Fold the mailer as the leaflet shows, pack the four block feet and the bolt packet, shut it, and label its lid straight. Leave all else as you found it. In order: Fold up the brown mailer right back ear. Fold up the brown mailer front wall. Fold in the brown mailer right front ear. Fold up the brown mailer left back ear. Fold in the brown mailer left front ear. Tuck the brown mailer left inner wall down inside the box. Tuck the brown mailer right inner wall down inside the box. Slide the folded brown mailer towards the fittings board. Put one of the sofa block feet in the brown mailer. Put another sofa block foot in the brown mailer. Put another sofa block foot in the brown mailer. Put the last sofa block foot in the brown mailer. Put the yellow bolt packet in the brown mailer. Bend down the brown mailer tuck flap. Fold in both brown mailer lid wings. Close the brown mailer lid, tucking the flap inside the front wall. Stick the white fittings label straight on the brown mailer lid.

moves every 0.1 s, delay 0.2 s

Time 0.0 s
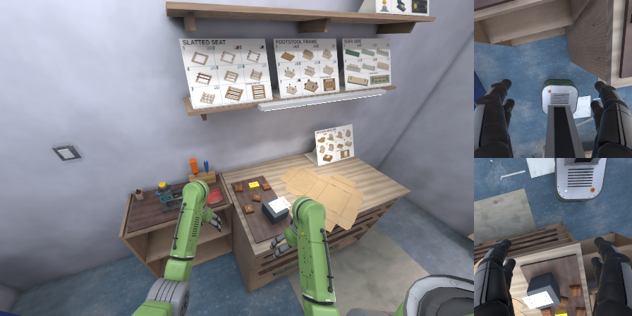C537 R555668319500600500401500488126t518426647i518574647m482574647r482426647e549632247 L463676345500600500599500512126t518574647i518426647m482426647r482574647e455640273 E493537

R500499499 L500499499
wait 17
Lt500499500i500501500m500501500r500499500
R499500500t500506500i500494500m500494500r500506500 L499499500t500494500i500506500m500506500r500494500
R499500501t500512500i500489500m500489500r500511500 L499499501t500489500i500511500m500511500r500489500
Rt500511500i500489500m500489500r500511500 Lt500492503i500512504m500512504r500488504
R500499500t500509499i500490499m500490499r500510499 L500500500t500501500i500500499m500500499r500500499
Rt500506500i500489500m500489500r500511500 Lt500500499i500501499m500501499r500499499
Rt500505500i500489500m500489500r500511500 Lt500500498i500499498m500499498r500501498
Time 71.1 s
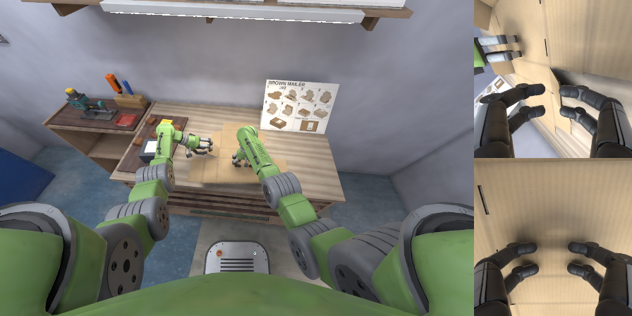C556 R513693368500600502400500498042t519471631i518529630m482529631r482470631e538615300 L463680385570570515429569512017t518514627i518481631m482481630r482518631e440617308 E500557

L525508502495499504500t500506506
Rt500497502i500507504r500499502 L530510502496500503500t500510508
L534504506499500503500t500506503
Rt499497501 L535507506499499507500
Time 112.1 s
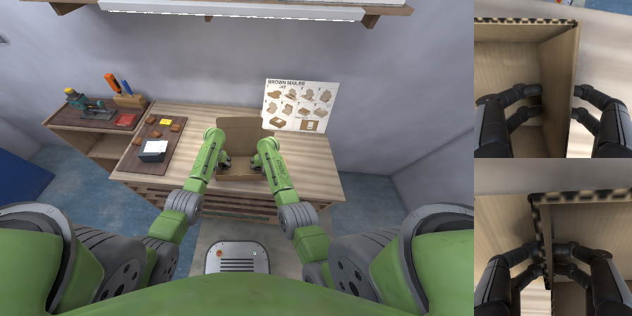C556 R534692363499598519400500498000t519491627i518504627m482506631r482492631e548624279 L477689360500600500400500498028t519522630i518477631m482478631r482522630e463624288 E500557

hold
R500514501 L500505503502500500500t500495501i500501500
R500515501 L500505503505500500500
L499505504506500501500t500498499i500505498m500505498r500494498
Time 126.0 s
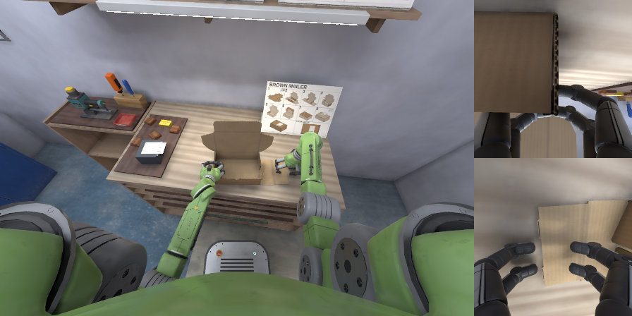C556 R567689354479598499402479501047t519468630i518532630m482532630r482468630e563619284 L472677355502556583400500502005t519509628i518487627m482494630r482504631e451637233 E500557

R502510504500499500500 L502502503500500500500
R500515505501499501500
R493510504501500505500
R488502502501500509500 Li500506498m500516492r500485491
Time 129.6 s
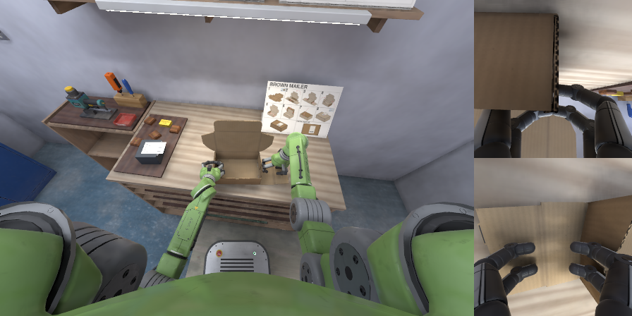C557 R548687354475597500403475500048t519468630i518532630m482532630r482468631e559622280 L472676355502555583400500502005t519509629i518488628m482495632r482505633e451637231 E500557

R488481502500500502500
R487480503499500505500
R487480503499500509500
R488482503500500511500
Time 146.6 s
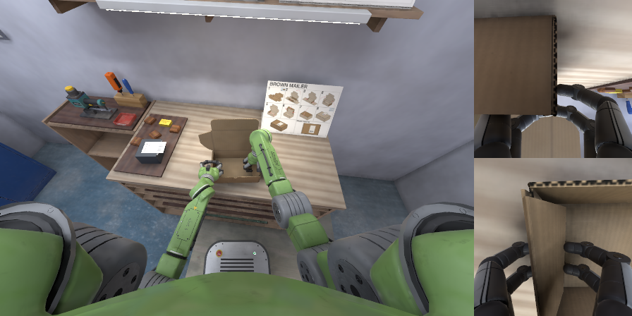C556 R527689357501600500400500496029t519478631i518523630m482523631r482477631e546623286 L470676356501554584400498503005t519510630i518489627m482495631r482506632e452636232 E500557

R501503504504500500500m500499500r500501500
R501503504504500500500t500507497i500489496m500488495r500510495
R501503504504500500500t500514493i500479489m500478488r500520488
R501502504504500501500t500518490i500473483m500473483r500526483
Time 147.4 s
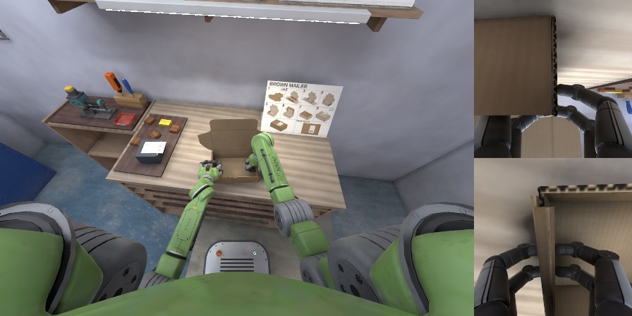C556 R528689357500600509400500496007t518486626i518509625m482508625r482486627e547625280 L470676355501554584400498502005t519511630i518489627m482496631r482506632e451636232 E500557

R499501504505499501500m500489492
R500501504505499500500
R501501503505499500500
hold
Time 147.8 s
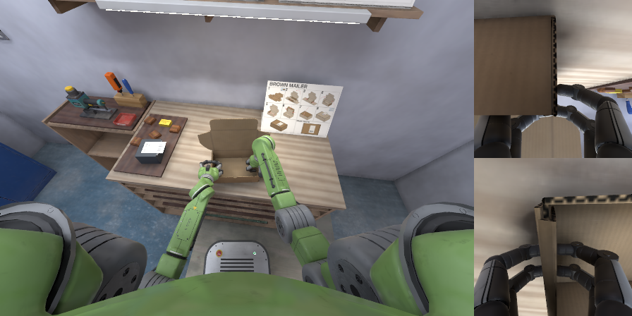C556 R529689358500599515400500496006t518487626i518509625m482509627r482488628e548627276 L470676356501554584400498502005t519510630i518489627m482496631r482506632e451636232 E500557

R501502503502500500500
Rt501508497i500489495m500488491r500517486
hold
hold
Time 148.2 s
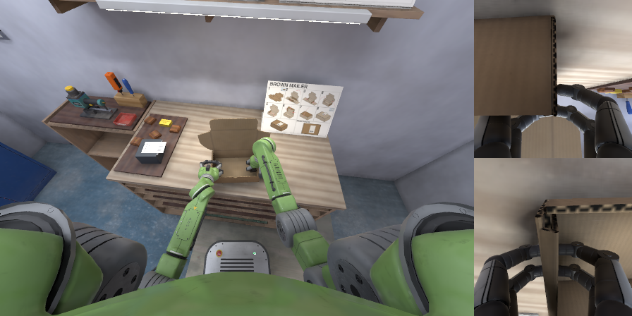C556 R529689358500598519400500497006t518487626i518510625m482509627r482488628e549628274 L470676356501554584400498502005t519510630i518489627m482496631r482506632e452636232 E500557

Rt500507496r500517486
R500502504m500487490
hold
Ri500489495r500518485
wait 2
Ri500489496
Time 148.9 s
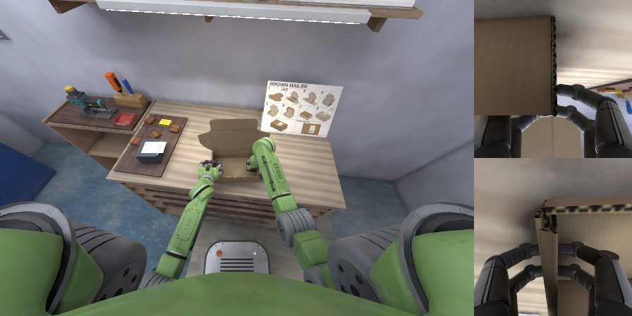C556 R529689358500598519400501496006t519488626i518510625m482509627r482488628e549628274 L470676356501554584400498502005t519510630i518489627m482496631r482506632e452636232 E500557

hold
Ri500490496
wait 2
R499501503t500504498i500495498m500493495r500510493
R499501503502500501500t500499500i500499500m500499500r500501500
R498501503503500501500i500501500m500501500r500499500
R497501502t500498500i500502500m500502500r500498500
R497501502502500500500t500499500i500502500m500502500r500499499
R498499501503500500500t500499500i500502500m500503500r500499499
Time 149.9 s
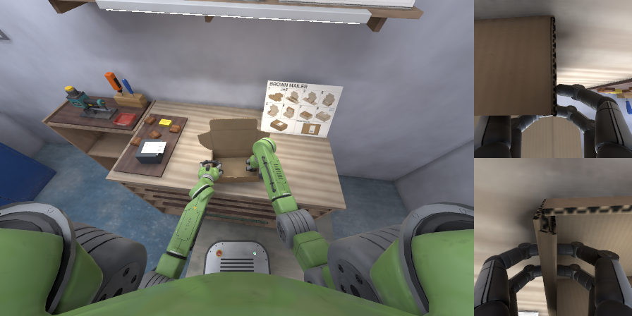C556 R529688358499598521400500496008t519486627i518510626m482510628r482486630e549628273 L470676356501554584400498502005t519510630i518489627m482496631r482506632e451636232 E500557

R498488499511500500500t500495502i500508502m500509501r500496499
R499477496519500501500t500494502i500510503m500510501r500495499
R500478495523500501500t500495502i500511504m500507502r500495500
R500486497524500501500t499497501i500508503
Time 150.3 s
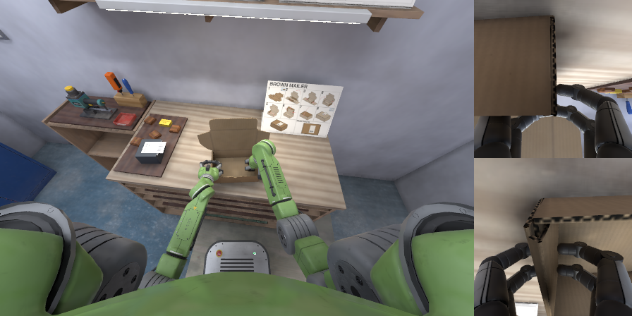C556 R528685358499595530400500496018t519481629i518515627m482514628r482481630e550629267 L470676355501554584400498502005t519510630i518489627m482496631r482506632e452636231 E500557

R501493500524500500500i500505502m500501501
R501497501524500500500
R502498500524500501500i500500501r500502500
R501499500523500501500t500503499i500500499m500499500r500501500
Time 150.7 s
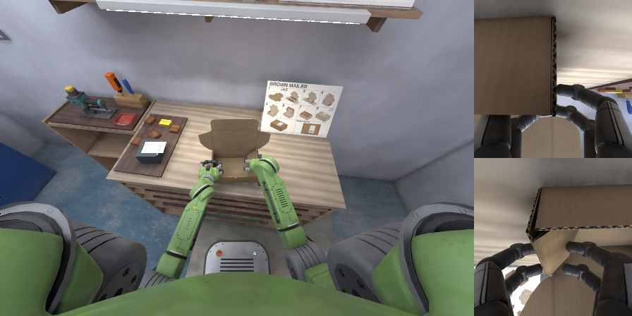C556 R527676357498579561400500497035t518475631i518526631m482521630r482476630e554633249 L470676356501554584400498503005t519510630i518489627m482496631r482506632e451636232 E500557

R501501501515499500500t501506498i500494497m500495498r500504498
R501503501t501509496i500489495m500491496r500508496
Rt500511496i500485494m500488495r500512495
Rt500508497i500490497m500492497r500508497
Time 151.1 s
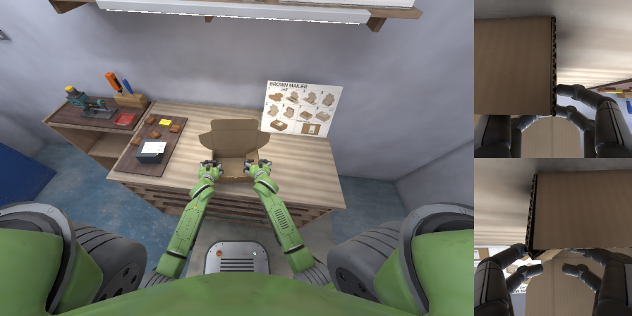C556 R527673357496557582400500496034t518476631i518526631m482520630r482477630e559636237 L470676356501554584400498503005t519510630i518489627m482496631r482506632e451636232 E500557

Ri500496500m500497500r500503500
Rt500504498i500502502m500502502r500498502
Rt500503499i500504503m500505503r500496503
R502505502499501500500t500506497i500499500m500499500r500501500
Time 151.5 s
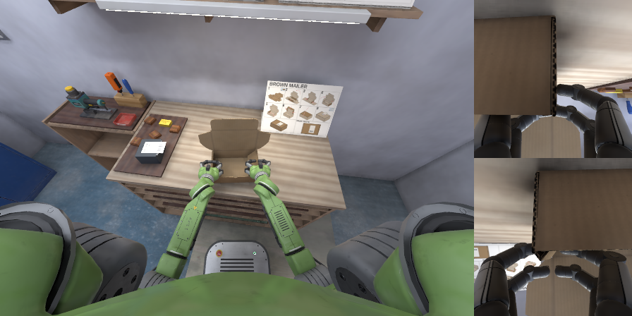C556 R527673357496556583400500496020t518481630i518516627m482510626r482487626e559636236 L470676356501554584400498503005t519510630i518489627m482496631r482506632e451636232 E500557

R504506502498501500500t500510494i500491496m500493496r500508496
R505507502t500510494i500489495m500491495r500509495
R506506502t500513494i500486494m500489495r500510495
R506505501i500489497m500492498r500507499
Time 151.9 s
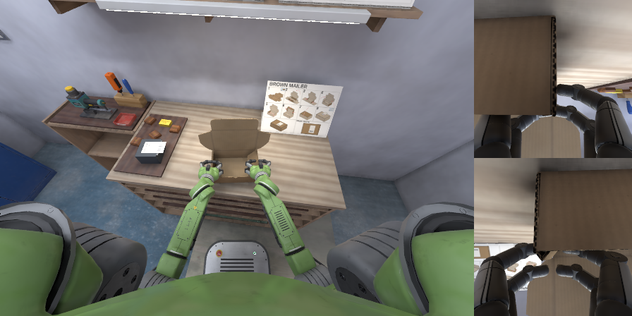C556 R528673357497557582400500496019t518482630i518518629m482510627r482488627e559636236 L470676356501554584400498503005t519510630i518489627m482496631r482506632e451636232 E500557

R505505501t500511496r500507499
R504505501t500510496i500491497m500492497r500509497
Rt500510495i500489496m500490495r500510496
R503505502t500510495i500487495r500510495
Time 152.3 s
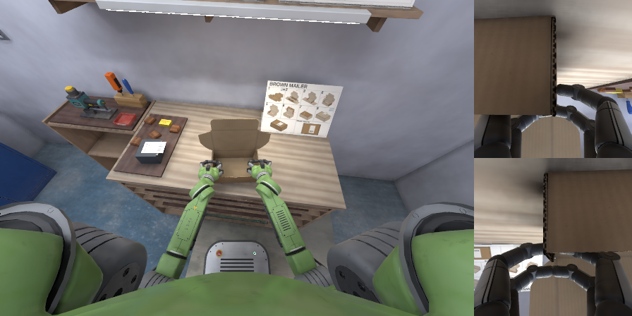C556 R529673357497557582400500496007t518489629i518512628m482505626r482492626e558636236 L470676356501554584400498503005t519510630i518489627m482496631r482506632e451636232 E500557

Rt500511494m500489494r500511494
Ri501486494r500511494
hold
hold
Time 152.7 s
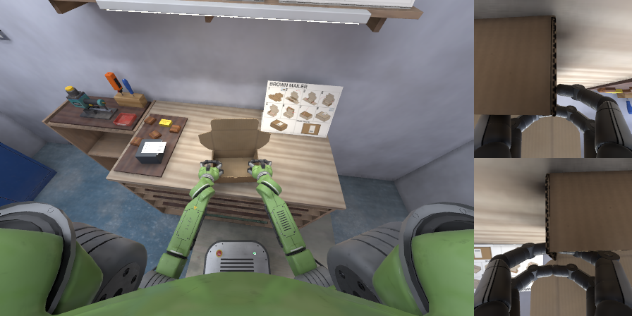C556 R530673357497557582400500496006t518491630i518512629m482505627r482493627e559635236 L470676356501554584400498503005t519510630i518489627m482496631r482506632e452636233 E500557

R504512503t500509494i501487494m500490494r500510494
R506519503t500508495i501489496m500492496r500508496
R506522502498500499500t500507496i501491497m500493496r500506497
R506523502t500505498i501491497m500494497
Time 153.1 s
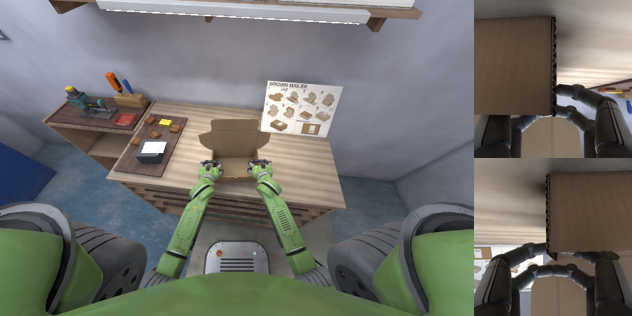C556 R530674357497557582400499496005t518491629i518512629m482505628r482493628e559636236 L470676356501554584400498503005t519510630i518489627m482496631r482506632e452636233 E500557

R506523502i500491496m500495498r500504498
R506525501t500504499m500496499
R506525501i500493497r500503499
Rt500504499
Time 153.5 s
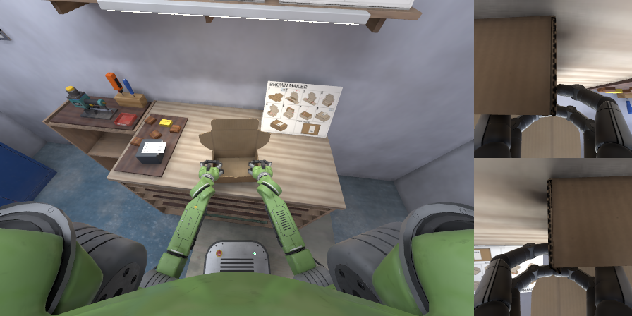C556 R530676358496556583400499496004t518492628i518512629m482505627r482494627e559636237 L470676357501554584400498503005t519510630i518489627m482496631r482505632e452637234 E500557

Rr500502500
Rm500496501
Rt500503499i500495499m500497501 L501517499t500494497i500505498m500513493r500486493
R506518501t500501500i500498500m500499500r500501500 L501514499496498500500t500498499i500502500m500505498r500495498
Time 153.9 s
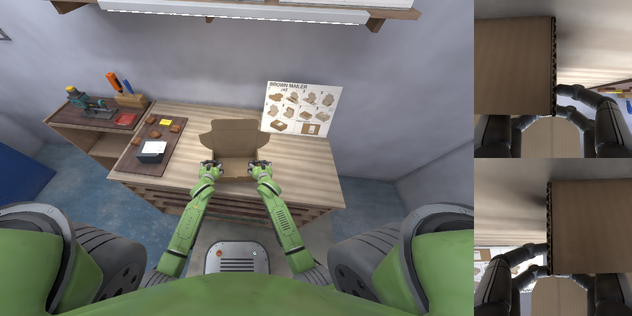C556 R530676359496556583400499496005t518491629i518512629m482506626r482494627e558636237 L471676357501554584400498503005t519510630i518489627m482496631r482505632e452637234 E500557

R505514501496500499500t500499500i500501500m500501500r500499500 L501510499496497500500t500501500i500499500m500500501r500500501
R504510501496500499500i500501500 L501507500496497500500t500501500m500499500r500501500
R503505501t500498500i500502500m500502501r500498501 L501504500496497500500t500502500i500498500m500498500r500502500
R502500501498500499500t500497500i500502500m500503502r500497501 L501501500497497499500t500502499i500497500m500497500r500502500
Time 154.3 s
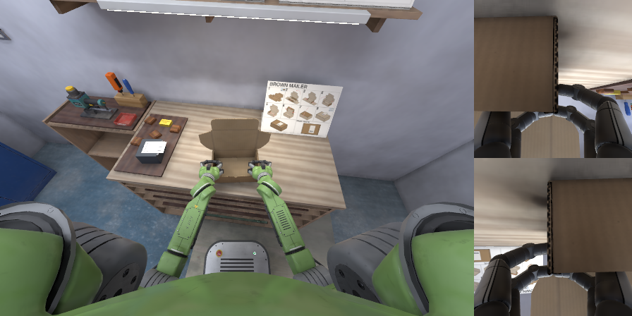C556 R531676358496557582400499496006t518491629i518513629m482506625r482494627e558636237 L470676356500556583400499500007t519511630i518489627m482495632r482506632e452636234 E500557

R501496501497500500500t500493500i500506500m500508503r500493501 L501499501496497499500t500506499i500494500m500492500r500506499
R501489501491500500500t500488502i500512501m500515504r500487502 L501501503487498499500t500508500i500491502m500485499r500512499
R501485501483500499500t500488501i500512501m500516503r500485502 L502506505478499499500t500505501m500489500r500510499
R501484501479500499500i500507501r500489502 L502508506473500499500t500501501i500496503
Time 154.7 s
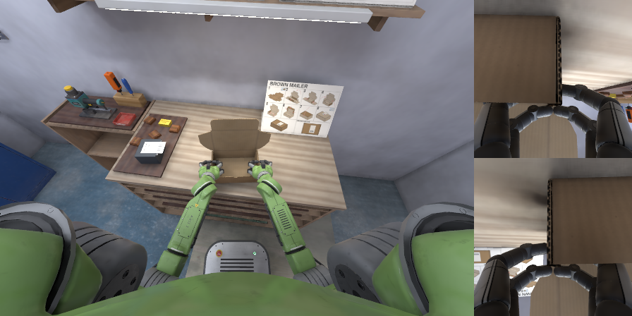C557 R530675356497560580400500496013t518487629i518516629m482510627r482490628e558635235 L470675354497560580400500496013t519515630i518485627m482492631r482509632e452636233 E500557

R505484501479500499500t500496500m500506501r500493501 L501509507471500499500i500500502m500498500e511495541
R523487499482500500500t500498501r500497501e496492514 L501509508471500499500i500502501e509491546
R542489497486500500500m500501501e498492509 L501509508471500499500e504493524
R551491495488500500500 L501509507471500499500
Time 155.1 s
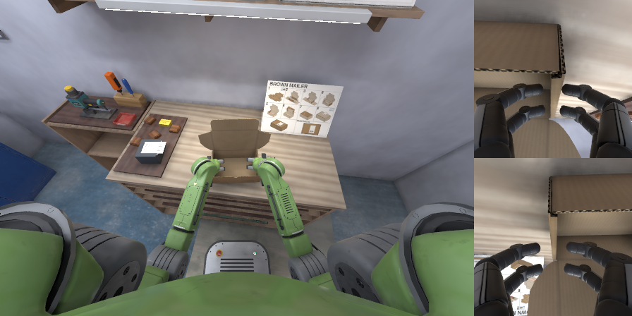C556 R531668355498579561400500496036t518475630i518526630m482525630r482476630e555631246 L470678356497584553400500495025t519519631i518479630m482481631r482519631e457634250 E500557

R553492494488501499500 L501508508472500500500
R553492495488501499500t500500499 L500504507483500500500
R553492496488501500500
R552491495488501500500
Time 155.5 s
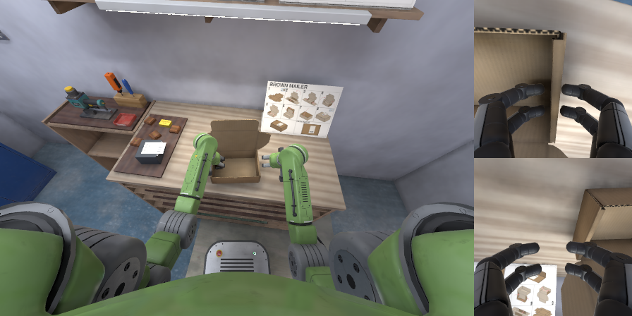C557 R551663352498589546400500497037t518474631i518526630m482526631r482474631e554629251 L470682357499599515400500495022t519519631i518481630m482481631r482519631e460628274 E500557

R552491494488501499500
R553491495488501499500
R553492496488501499500
R552492497489501499500
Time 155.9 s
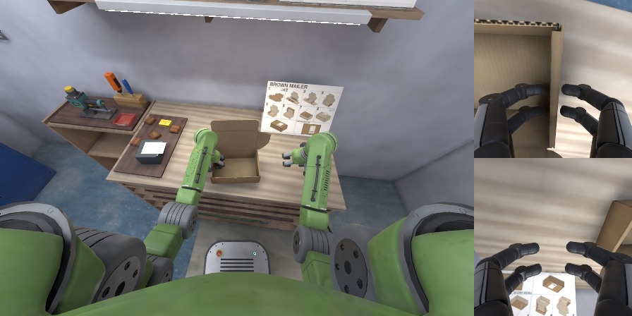C557 R573659349498595531400499498037t518474630i518526630m482526631r482474631e558624261 L470683357499599510400500495022t519519631i518481630m482481631r482519631e461627277 E500557

R552492497489501499500
R552492496489501499500 L501502501
R549492496489501499500
R531496498
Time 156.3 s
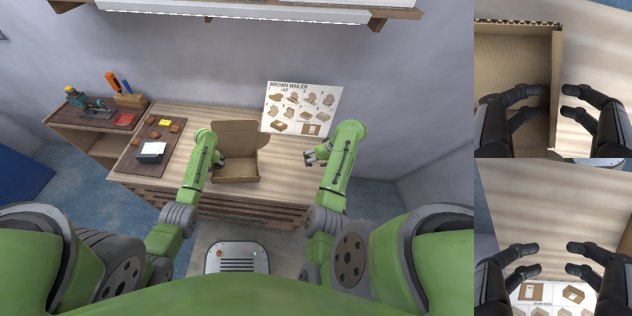C557 R595654346499599514400499499037t518474630i518526630m482526631r482474631e567616273 L470683357499599510400500495022t519519631i518481630m482481631r482519631e461627277 E500557

R511501500498500499500
hold
hold
hold
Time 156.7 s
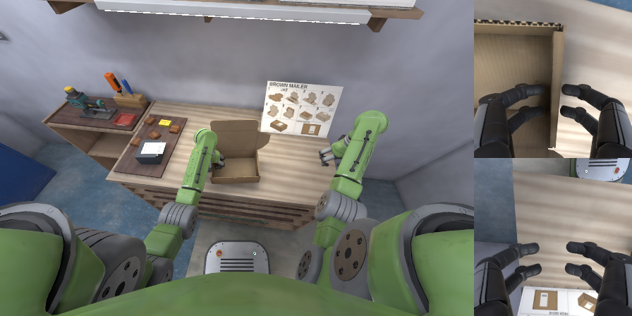C557 R608651344499600504400499500037t518474630i518526630m482526631r482474631e573611279 L469683357499599510400500495022t519519631i518481630m482481631r482519631e460627276 E500557

hold
hold
L501501501
L501501501
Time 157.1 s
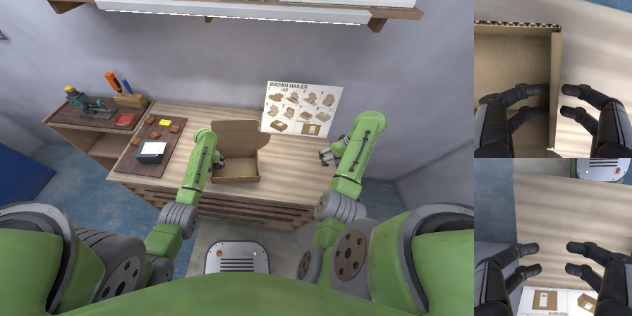C557 R609651344500600504400500499037t518474630i518526630m482526631r482474631e574611280 L470683357499599510400500495022t519519631i518481630m482481631r482519631e461627277 E500557

hold
hold
L500502500t500495500i500505500m500505500r500495500
L500501499500501499500
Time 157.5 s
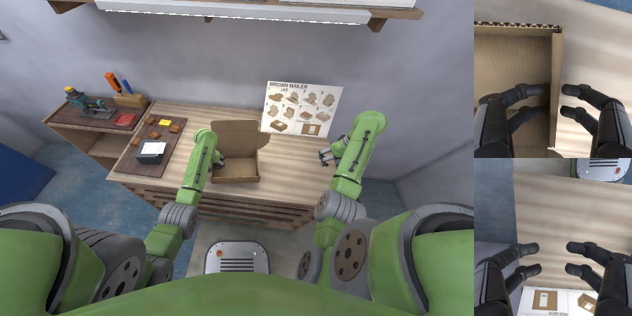C557 R608651344500600504400500500037t518474630i518526630m482526631r482474631e574611280 L470682357499599510400500495022t519519631i518481630m482481631r482519631e460627277 E500557

Li500505500m500505500r500495500
L500502501t500497500i500505500m500505500r500495500
Li500505500m500505500r500495500
Lt500497500i500505500m500505500r500495500
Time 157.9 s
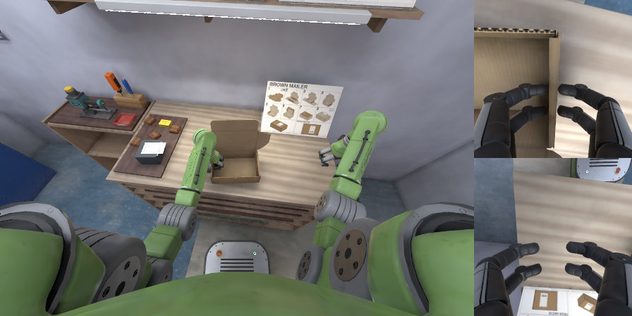C557 R608651344500600504400500500037t518474630i518526630m482526631r482474631e574611280 L469682356500599510400501496013t519514631i518486630m482486631r482514631e460627276 E500557

L497502505t500497500i500501500m500501500r500499500
L491502509500501501500t500501499i500501499m500501499r500498499
L483502515500503500500t500497497i500507496m500508495r500492495
L476502520500505500500t500493495i500513492m500514491r500487492
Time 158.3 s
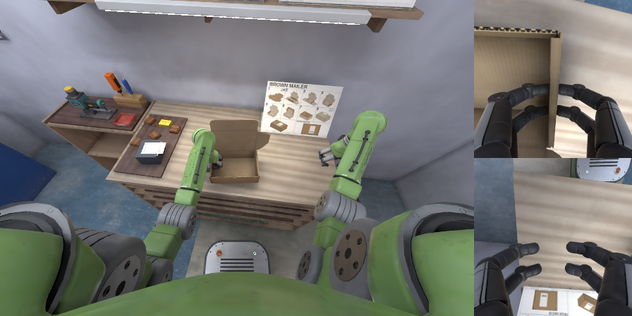C557 R608651344500600504400500500037t518474630i518526630m482526631r482474631e574611280 L468682357500599511400500496007t519512631i518488631m482488632r482511632e460627276 E500557

L472502524500505500500t500490494i500516491m500517490r500484490
L470502524500505500500i500514491
L470501525500505501500
L471502524500505501500
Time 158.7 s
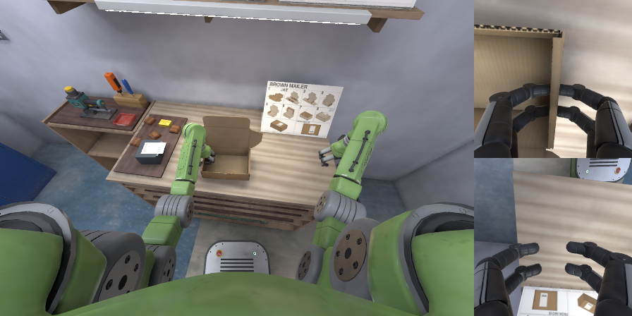C557 R608651344500600504400500500037t518474630i518526630m482526631r482474631e574611279 L457682365501599510400501503005t519511630i518490630m482490630r482510630e457625283 E500557

L475502521500505500500r500484490
L480501517501504500500
L487502512
L493502507500501501500
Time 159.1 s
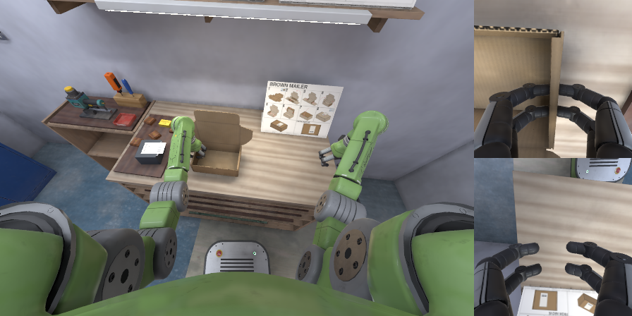C557 R609651344500600504400500500037t518474630i518526630m482526631r482474631e574611279 L444682374502600509401501511005t519511630i518490630m482490630r482510630e452621293 E500557

hold
hold
L501501502
hold
Lt500494496i500511494m500512493r500487493
